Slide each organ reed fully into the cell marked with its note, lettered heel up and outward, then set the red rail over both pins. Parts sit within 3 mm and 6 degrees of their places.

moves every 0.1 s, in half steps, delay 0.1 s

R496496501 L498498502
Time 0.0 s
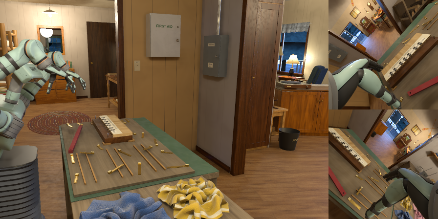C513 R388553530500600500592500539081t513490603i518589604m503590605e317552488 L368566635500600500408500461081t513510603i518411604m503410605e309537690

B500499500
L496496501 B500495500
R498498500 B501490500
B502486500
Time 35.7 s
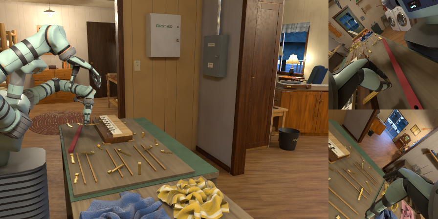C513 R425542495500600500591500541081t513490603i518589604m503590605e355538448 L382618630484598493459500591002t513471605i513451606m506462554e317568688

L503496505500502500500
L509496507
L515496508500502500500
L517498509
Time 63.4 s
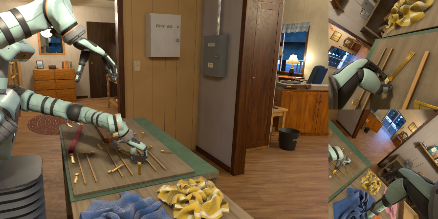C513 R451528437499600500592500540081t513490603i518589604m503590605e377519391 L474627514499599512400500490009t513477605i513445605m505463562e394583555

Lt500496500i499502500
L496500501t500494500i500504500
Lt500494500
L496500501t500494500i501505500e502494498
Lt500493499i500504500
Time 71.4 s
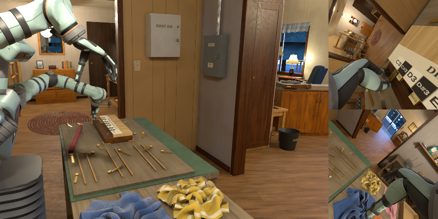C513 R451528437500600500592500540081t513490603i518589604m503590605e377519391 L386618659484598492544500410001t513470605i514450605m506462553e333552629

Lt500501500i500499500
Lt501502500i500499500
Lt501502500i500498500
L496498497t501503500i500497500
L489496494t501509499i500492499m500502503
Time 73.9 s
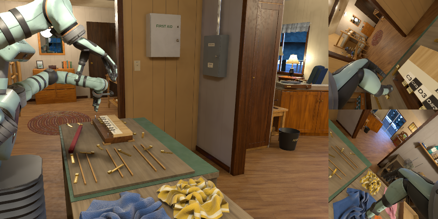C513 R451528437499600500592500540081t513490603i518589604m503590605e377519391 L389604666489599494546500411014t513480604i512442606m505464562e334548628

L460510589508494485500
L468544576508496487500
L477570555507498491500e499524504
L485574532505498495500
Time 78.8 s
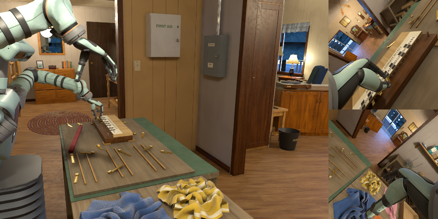C513 R451528437499600500592500540081t513490603i518589604m503590605e377519391 L403606621500600497401500484001t513470605i513449605m505463557e308546628

L520500422498570500500
L520500420496568499500
L520500420496568501500
L520502422498570502500
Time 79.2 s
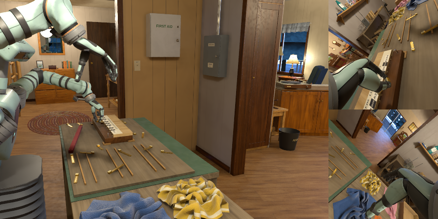C513 R451528437499600500592500540081t513490603i518589604m503590605e377519391 L408606604498600496406500535001t513470605i513449605m505463557e315548629

L520506422498570500500t501494499i500505499
L518516422498568500500
L517526426498564502500
L514534437498554502500e576534489
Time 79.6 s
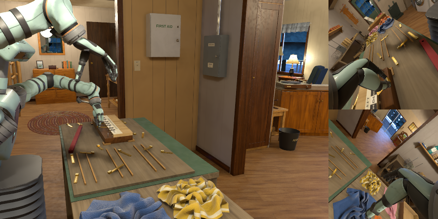C513 R451528437500600500592500540081t513490603i518589604m503590605e377519391 L412609587496600497437500577001t513470605i513449605m505463557e330553630

L507540453500542500500e558528489
L502534472500524498500
L496522487
L494510497500502500500
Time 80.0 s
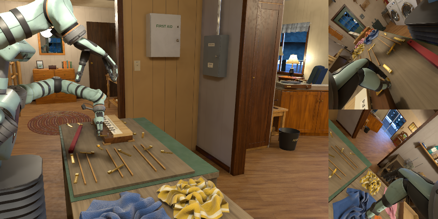C513 R452528437499600500592500540081t513490603i518589604m503590605e377519391 L414618578495600498459500591001t513470605i513449606m505463557e343560628

hold
hold
hold
hold
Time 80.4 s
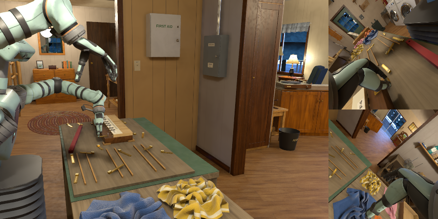C513 R452528437499600500592500540081t513490603i518589604m503590605e377519391 L414618578494600498460500592001t513470605i513449606m505463557e343560628

hold
L498498502
hold
hold
hold
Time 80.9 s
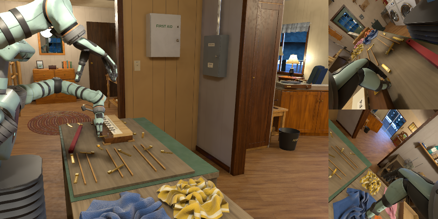C513 R451528437499600500592500540081t513490603i518589604m503590605e377519391 L414619578494600498460500591001t513470605i513449606m505463557e343560628

L501496504
L507494509500502500500
L513496510500504500500
L517496511
L517496509
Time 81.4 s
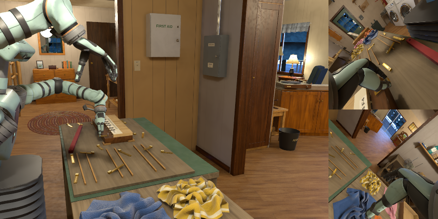C513 R451528437500600500592500540081t513490603i518589604m503590605e377519391 L416618580494600498461500592001t513470605i513449606m505463557e344561628

L515496506
L507496505
hold
hold
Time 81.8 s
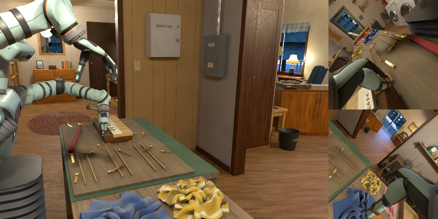C513 R452528437499600500592500540081t513490603i518589604m503590605e377519391 L419618582494600498461500592001t513470605i513449606m505463557e347562627

L502498500
L504500503
L502498502
hold
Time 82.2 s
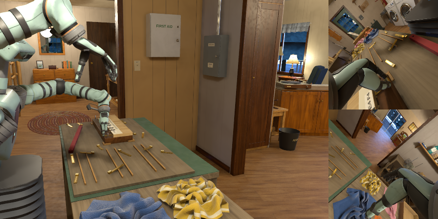C513 R451528437500600500592500540081t513490603i518589604m503590605e377519391 L420618582494600498461500592001t513470605i513449606m505463557e347562627

hold
hold
L500498500t500498499i500503499
Lt499500500i500501500
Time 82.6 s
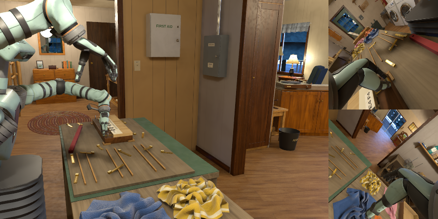C513 R451528437499600500592500540081t513490603i518589604m503590605e377519391 L420618582494600498461500592001t513470605i513449606m505463557e347562627

Lt500501500i500499500
Lt500501500i500498500
Lt501502500i500497500
Lt501503500i500497500
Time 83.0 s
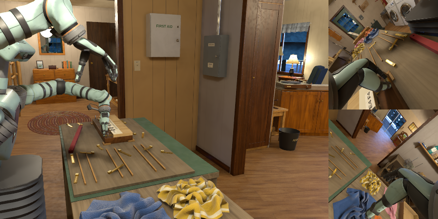C513 R451528437499600500592500540081t513490603i518589604m503590605e377519391 L420618582494600498461500592003t512471605i513447606m505463557e347562626

L490496497t500509500i499493500m500500502
L481496495t500507500i500496500
L476496500t500505499
L476496509m500500502
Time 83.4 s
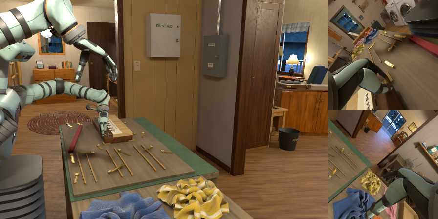C513 R452528437499600500592500540081t513490603i518589604m503590605e377519391 L418618581494600498461500592013t513478605i513442606m505463558e346562627

L490496515
L505498517m500500502
L518498517m500500502
L526498514
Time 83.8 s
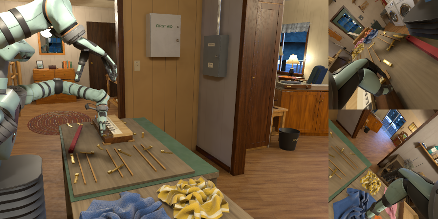C513 R451528437500600500592500540081t513490603i518589604m503590605e377519391 L417618585494600498461500592014t513479604i513442606m505463560e344562628

L526496512m500500502
L523496510
L515496506
L509498505
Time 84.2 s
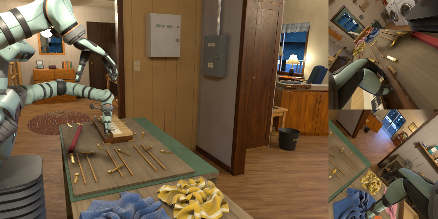C513 R452528437499600500592500540081t513490603i518589604m503590605e377519391 L423618587494600498461500592014t513479604i513442606m506463562e348563626

L504498503
L498496500
L494484497
L491468493500502500500e498480500
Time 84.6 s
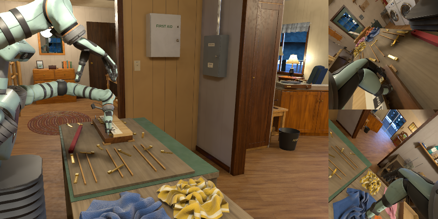C513 R451528437499600500592500540081t513490603i518589604m503590605e377519391 L424618588494600498461500592014t513479604i513442606m505463562e349563626

L491446482500508498500e505470497
L491430468500514498500
L487436441500528500500
L485452415500542500500
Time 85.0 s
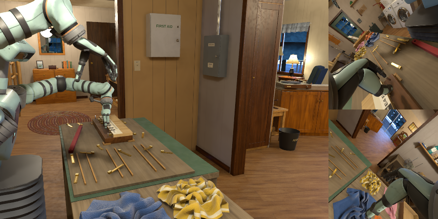C513 R451528437500600500592500540081t513490603i518589604m503590605e377519391 L422605580495600499473500596014t513479604i513442606m506463562e351556625

L484470394500550498500
L482486382500556498500e567498462
L478494377498560500500e579502449
L479494375498560500500e582502438
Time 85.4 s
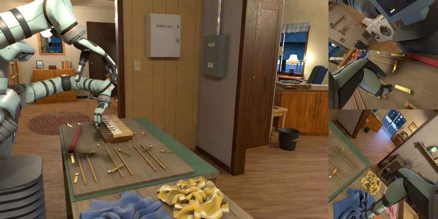C513 R452528437499600500592501540081t513490603i518589604m503590605e377519391 L419601559496600501508499600014t513479604i513442606m505463562e361556619

L480494378498560498500
L478496377498560498500
L478498377498560498500
L480498380498558498500
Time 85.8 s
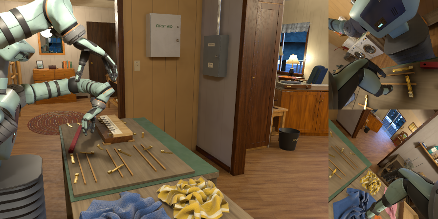C513 R452528437499600500592500540081t513490603i518589604m503590605e377519391 L415601531497600502552499585014t513479604i513442606m505463562e378556604

L480500380496558497500
L478502379496560497500e554526375
L478504381498558498500e543550365
L479512387498554500500e528570359
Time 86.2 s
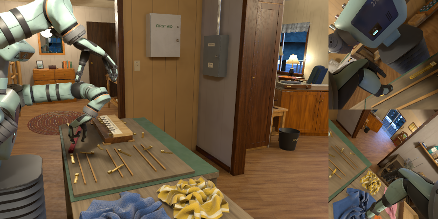C513 R452528437499600500592500540081t513490603i518589604m503590605e377519391 L410602501500600502587500549014t513479604i513442606m505463562e395562571

L482532406496546499500e511564376
L487554429496534497500e500538405
L490564458498522498500e497520443
L495562481500510498500e497512469
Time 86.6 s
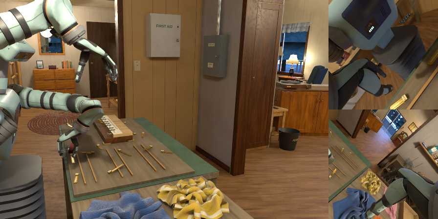C513 R451528436499600500592500540081t513490603i518589604m503590605e377519391 L408612484499600500597500523014t513479604i513442606m505463562e396571549

L497536493498504498500e498506488
L498510500
hold
hold
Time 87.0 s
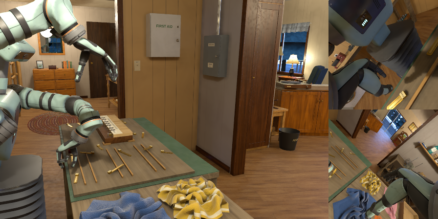C513 R452528437499600500592500540081t513490603i518589604m503590605e377519391 L408618483500600500598500521014t513479604i513442606m505463562e396572548

L513508506500502500500t500498500i500502499e500496490
L526520512500504500500t500497500i500505499m500500499e499492482
L528528512500506500500t500499500i500502500m499500500e497498477
L525530510500506500500t500498500i500502500e496514475
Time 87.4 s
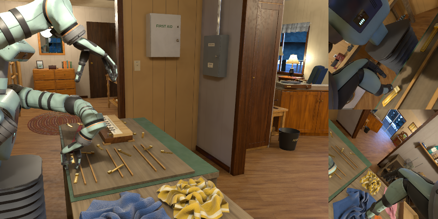C513 R452528437499600500592500540081t513490603i518589604m503590605e377519391 L413622485500600500598500518010t513477604i513445605m505463562e395571545

L515526506t500497499i500503499m500500498
L504518503t499500500i499500500m500500501
L498508502m500500501
Lt500503501i500498501m500500501
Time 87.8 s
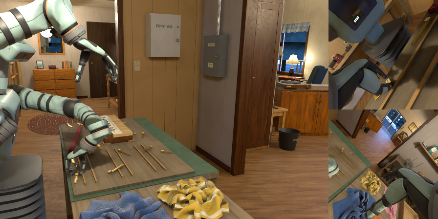C513 R452528437499600500592500540081t513490603i518589604m503590605e377519391 L415626486499600500599501517007t513474603i513446605m505464562e395574543

hold
L498498502t500504501
Lt500500501i500504500
L498500502t500497501i500506500
L498502502i500506500
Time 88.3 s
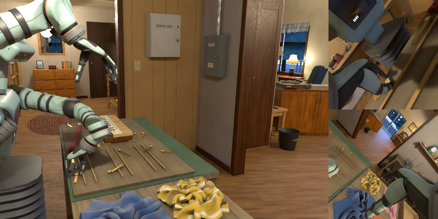C513 R452528437499600500592500540081t513490603i518589604m503590605e377519391 L415627486500600500599500517007t512474604i513446606m505464562e395575543

Lt500496500i500506500
L498500502500500498500t500494500i501507500
Lt500498499i501508499
L498498502t501496499i501506498e501492496
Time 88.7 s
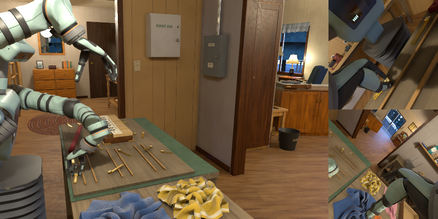C513 R451528437500600500592500540081t513490603i518589604m503590605e377519391 L415627486500600500599500517002t512471605i513450607m505464562e395575543

L497486506500498500500t501495498i501507497m500500498e504480503
L498470514500494500500m500500497
L493452531500486500500i501505498
L490438553500476500500m500500497e508478582
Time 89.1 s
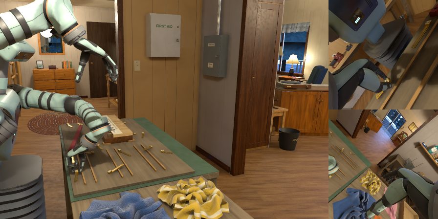C513 R452528436499600500592500540081t513490603i518589604m503590605e377519391 L415623488500600500598500520002t513472605i513452606m505463560e395571546

L488432577500466500500
L488432593502456500500
L489444601502452502500
L488460605501450504500
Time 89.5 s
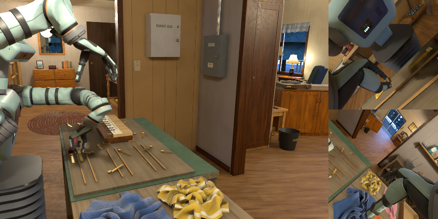C513 R452528437499600500592500540081t513490603i518589604m503590605e377519391 L413609505501600501588499547002t513472605i513451606m505463558e395565569

L487474611501448504500
L486486617502444502500
L486492619502444502500e422492615
L486494619501444504500e414490602
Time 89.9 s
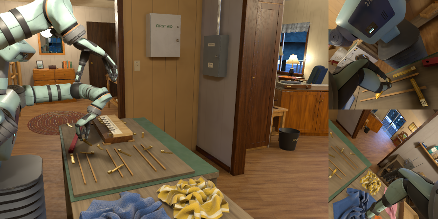C513 R452528437499600500592500540081t513490603i518589604m503590605e377519391 L411605529499600501563499578002t513472605i513451606m505463558e384563598

L486498619501444504500e405492593
L486502619502444502500
L488502620502444502500
L488504618500446502500
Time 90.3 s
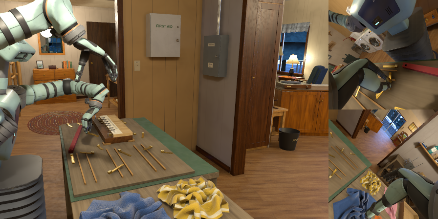C513 R451528437499600500592500540081t513490603i518589604m503590605e377519391 L408605556497600501524500597002t513472605i513451606m505463558e363561619

L486510615500446502500
L486518615501446504500
L487526609502450502500e422490520
L489530599500454502500e433494514
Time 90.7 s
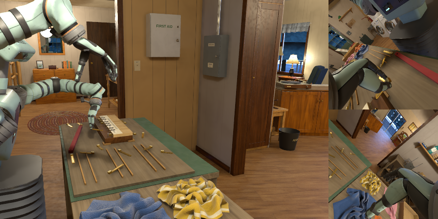C513 R451528437499600500592500540081t513490603i518589604m503590605e377519391 L405610584495600499479500598002t513472605i513451606m505463558e336559630

L490532575500464502500
L492532549502476500500
L494526523502488500500
L495520503
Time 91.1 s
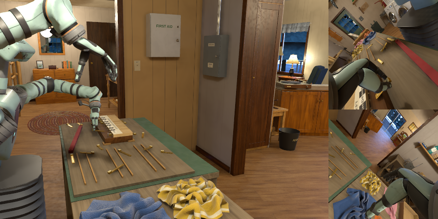C513 R451528437499600500592500540081t513490603i518589604m503590605e377519391 L404616596494600497460500592002t513472605i513451606m505463558e329560631

L496508497
hold
L498496500500500498500
L498498500
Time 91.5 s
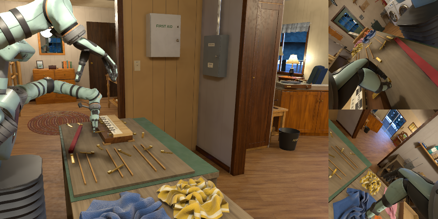C513 R451528437499600500592500540081t513490603i518589604m503590605e377519391 L403618596494600498460500591002t513472605i513451606m505463558e329561631

hold
hold
hold
L504496501500502500500
L510496503
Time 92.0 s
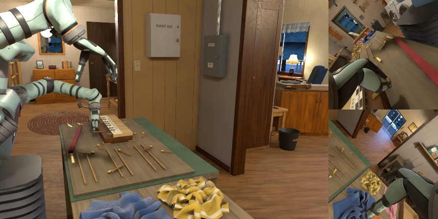C513 R451528437499600500592500540081t513490603i518589604m503590605e377519391 L403618596495600498459500591002t513472605i513451606m505463558e328561631

L515496506500502500500
L517496507
L519496507
L517496507
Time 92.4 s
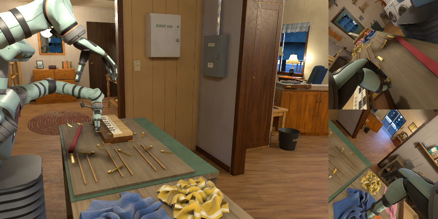C513 R451528437499600500592500540081t513490603i518589604m503590605e377519391 L407618597495600497461500592002t513472605i513451606m505463558e333563630

hold
L500498500
L498498500
hold
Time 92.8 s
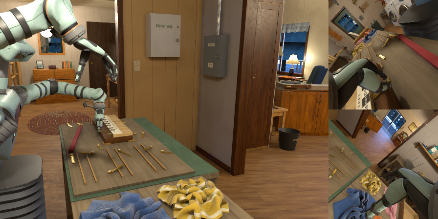C513 R451528437499600500592500540081t513490603i518589604m503590605e377519391 L409618598495600498461500592002t513472605i513451606m505463558e334563630

L502496502
L513496506
L528498512
L538498516
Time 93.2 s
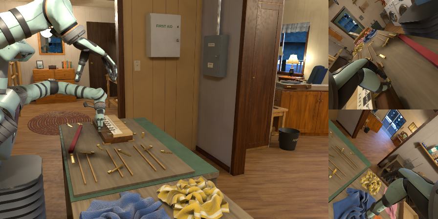C513 R451528437500600500592500540081t513490603i518589604m503590605e377519391 L412618599495600498461500592002t513472605i513451606m505463558e337564630

L540498518
L532498515
L521496509
L508496503
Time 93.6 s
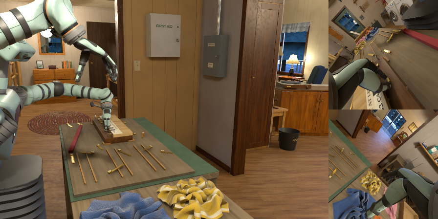C513 R452528437499600500592500540081t513490603i518589604m503590605e377519391 L419618603494600497461500592002t513472605i513451606m505463558e343566628

hold
hold
hold
L500498500500502500500t501496499i500503499m500500499
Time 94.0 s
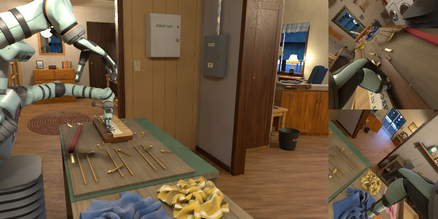C513 R451528437500600500592500540081t513490603i518589604m503590605e377519391 L420618603495600498461500592002t513472605i513451606m505463558e344566628

Lt500499500i500501500
L500496500t500501500i500499500m500500501
Lt500502500i500499500m500500501
Lt500502500i500498500
